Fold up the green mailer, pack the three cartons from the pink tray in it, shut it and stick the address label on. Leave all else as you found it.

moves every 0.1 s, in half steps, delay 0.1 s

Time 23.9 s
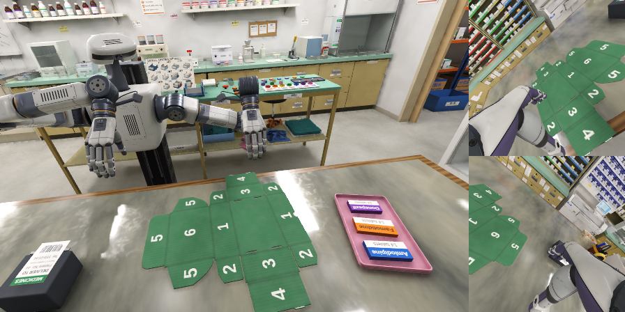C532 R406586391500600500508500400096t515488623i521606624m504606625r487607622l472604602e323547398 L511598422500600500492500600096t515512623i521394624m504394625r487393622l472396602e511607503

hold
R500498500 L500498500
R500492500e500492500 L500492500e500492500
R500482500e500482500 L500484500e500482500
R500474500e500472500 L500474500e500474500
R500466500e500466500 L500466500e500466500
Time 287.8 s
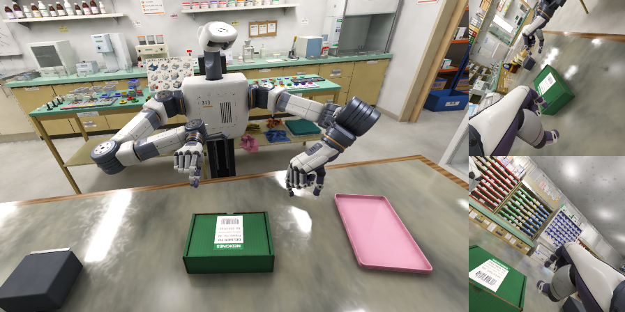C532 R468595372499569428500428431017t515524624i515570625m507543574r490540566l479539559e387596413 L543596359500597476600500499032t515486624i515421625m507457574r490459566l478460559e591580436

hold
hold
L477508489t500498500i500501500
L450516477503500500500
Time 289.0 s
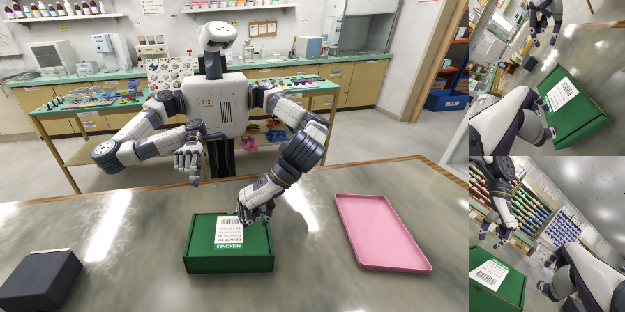C532 R468595373499569428500428431017t515524624i515570625m507543574r490540566l479539559e387595413 L504609342500598482600500498019t515477624i515429625m507457574r490459566l478460559e560580418

L426542471
L453548485500500500500
L480546495t500501500
L494538500
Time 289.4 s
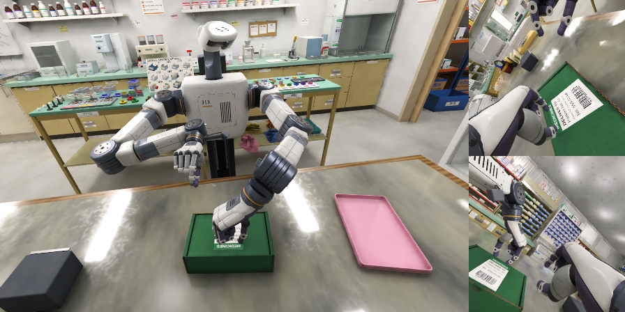C532 R468595373499569428499428431017t515524624i515570625m507543574r490540566l479539559e387595413 L493617338500599483600500499020t515477625i515429626m507457574r490459566l478460559e549581416

L500520500
L503520500i500499500
hold
L503516500
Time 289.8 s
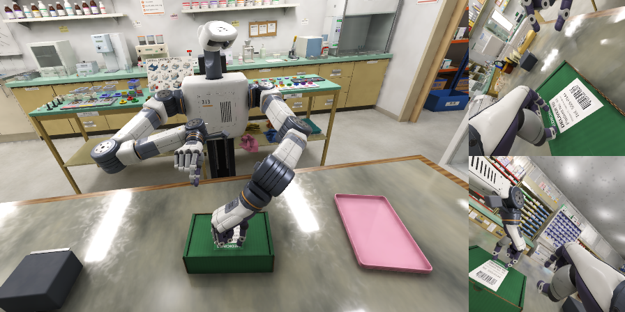C532 R468595373499569428500428431017t515524624i515570625m507543574r490540566l479539559e387595413 L492618338500598482600500499020t514478624i515430625m507457574r490459566l478460559e548583416

L503502500
L504482498t501500500i501498500
L518462501
L537444505t500502500i500497500
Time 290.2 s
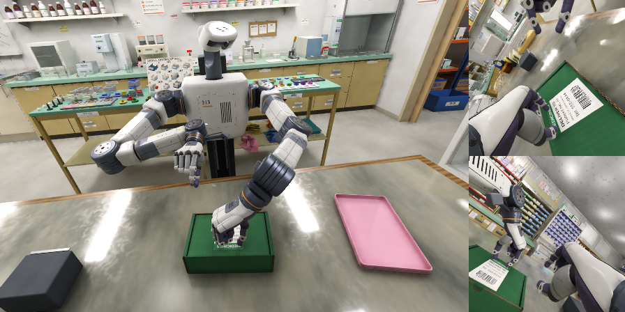C532 R468595372499569428499428431017t515524624i515570625m507543574r490540566l479539559e387595413 L493615338500598483600500499021t515478624i515428625m507457574r490459566l478460559e549581416

L568446510497500500500e555476512
L591454512496500502500t500504500i500497500
L606462513494500500500i500498500
L608462515t500504500i500497500
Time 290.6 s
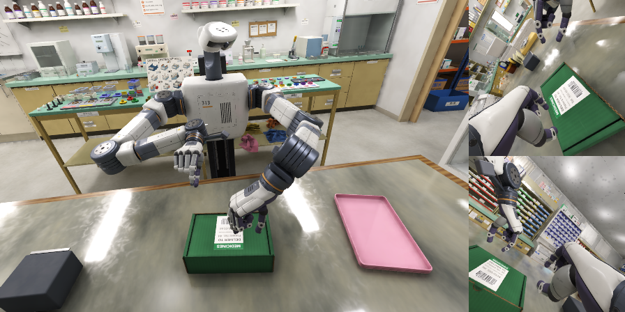C532 R468595373500569428499428431017t515524624i515570625m507543574r490540566l479539559e387596413 L507607340500598480600500499025t515481624i515425625m507457574r490459566l478460559e558578418

L605462515496500499500t500503500
L601462513494500500500t500504500i500497500
L592466511e549484524
L577472510497500500500i500498500e539482520
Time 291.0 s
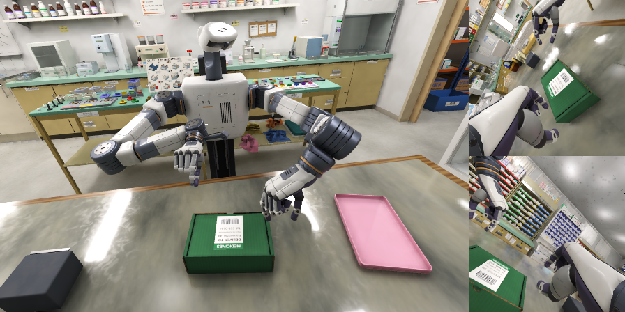C532 R468595373500569428500428431017t515524624i515570625m507543574r490540566l479539559e387596413 L529598342499597476600500499031t515485624i515422625m507457574r490459566l478460559e573576424

L545484505
L517496502
hold
hold
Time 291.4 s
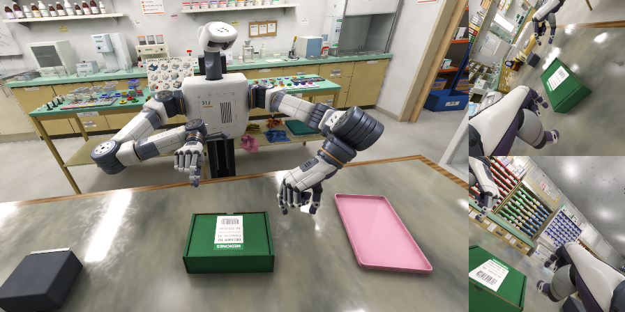C532 R468595373499569428499428431017t515524624i515570625m507543574r490540566l479539559e387596413 L535596343500597476600500499032t515486624i515421625m507457574r490459566l478460559e576575425

hold
hold
hold
hold
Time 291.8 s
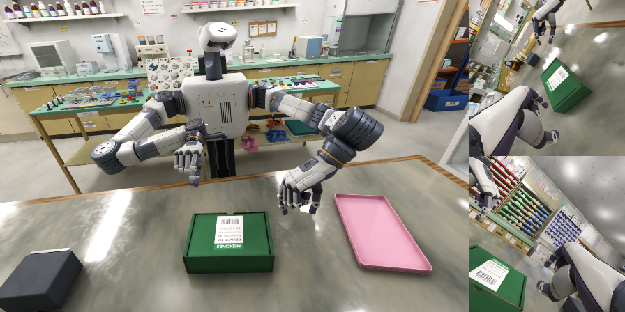C532 R468595373499569428500428431017t515524624i515570625m507543574r490540566l479539559e387596413 L535596343500597476600500499032t515486624i515421625m507457574r490459566l478460559e576575425

hold
hold
hold
hold
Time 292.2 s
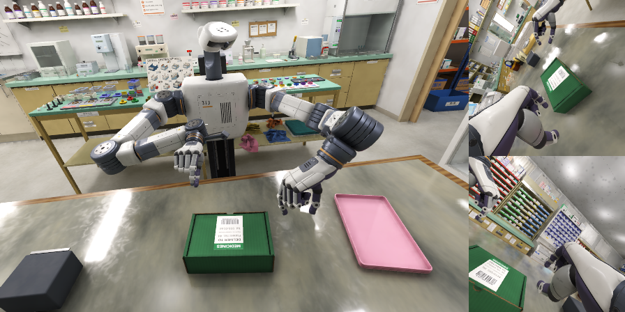C532 R468595373499569428500428431017t515524624i515570625m507543574r490540566l479539559e387596413 L535596343500597476600500499032t515486624i515421625m507457574r490459566l478460559e576575425

done
